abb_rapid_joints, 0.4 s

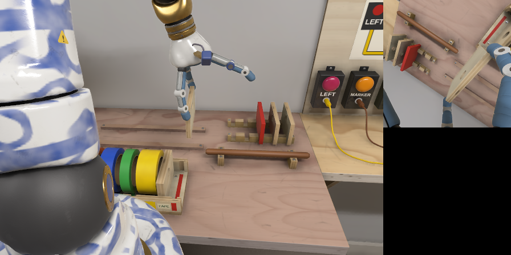R joints -15 18 -26 113 -11 48 -92, 466 -117 207, 1 -28 -96, 0 96 -28, 142, tips 0 -112 126, 67 37 146, -65 38 146. Torso joints 554. Base. Camera -113 -163 527, 81 11 -58, 11 -99 -4
MoveAbsJ [-15.4,18.4,-25.7,112.7,-11.3,47.8,-91.8], vmax, fine, tool0;
g_MoveTo 142.1;
Set_thumb [0.0,-111.7,126.0];
Set_index [66.8,37.2,146.0];
Set_middle [-65.5,38.1,145.6];
Set_torso [554.2];
Set_base [0.0,0.0,0.0];

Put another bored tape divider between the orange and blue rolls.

MoveAbsJ [-27.5,10.4,-22.3,122.1,-15.9,50.7,-74.4], vmax, fine, tool0;
Set_thumb [0.0,-110.8,126.6];
Set_index [56.4,35.2,148.2];
Set_middle [-52.7,35.9,148.0];
Set_base [-0.1,0.1,0.0];
